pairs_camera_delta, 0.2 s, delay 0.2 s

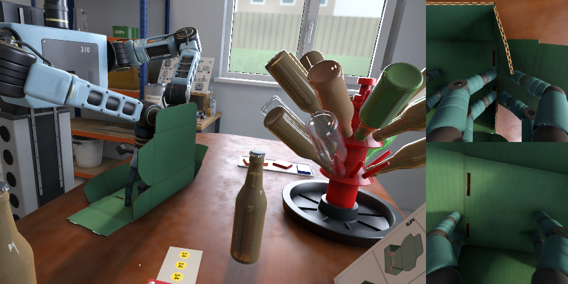R -185 140 781, -7 96 28, 29 -25 92, 107, tips 19 -62 131, 19 61 131, -19 62 131, -19 -62 131. L -126 64 930, -8 95 29, 45 -22 86, 17, tips 19 25 127, 19 -8 131, -19 -7 130, -19 8 129. Base. Camera 1136, 7 -96 -29

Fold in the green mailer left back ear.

R: position x=-1 y=+5 z=+1 rotation rx=+0.1 ry=+0.1 rz=+0.1 grip=-3 thumb thumb_x=+0 thumb_y=+1 thumb_z=+0 index index_x=+0 index_y=-2 index_z=+1 middle middle_x=+0 middle_y=-1 middle_z=+1 ring ring_x=+0 ring_y=+2 ring_z=+1 | L: position x=+0 y=+0 z=+0 grip=-16 thumb thumb_x=+0 thumb_y=-20 thumb_z=+3 index index_x=+0 index_y=+0 index_z=+0 middle middle_x=+0 middle_y=+11 middle_z=-3 ring ring_x=+0 ring_y=-12 ring_z=-3 | base forward=+0 left=+0 turn_left=+0.0
